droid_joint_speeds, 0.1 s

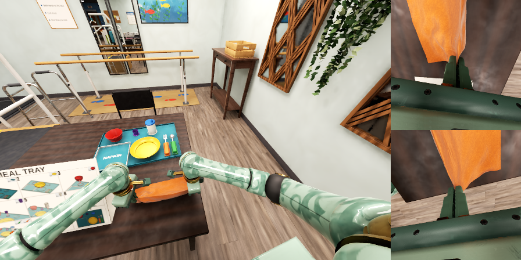R joints 40 23 -60 99 78 -119 17, 410 -104 83, 6 -2 -100, 99 -13 6, 2. L joints 46 30 -63 96 80 -107 159, 445 151 84, 7 0 -100, -94 34 -7, 3. Torso joints 376. Base. Head -18 40. Camera 133 -27 678, 73 -24 -64, -31 -95 0

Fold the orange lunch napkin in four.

[-0.32, 0.07, -0.09, 0.06, -0.28, 0.34, -0.11, 1.00, -0.27, 0.07, -0.11, 0.07, -0.21, 0.15, 0.03, 1.00, 0.000, 0.000, 0.000, 0.00, 0.00, 0.00]
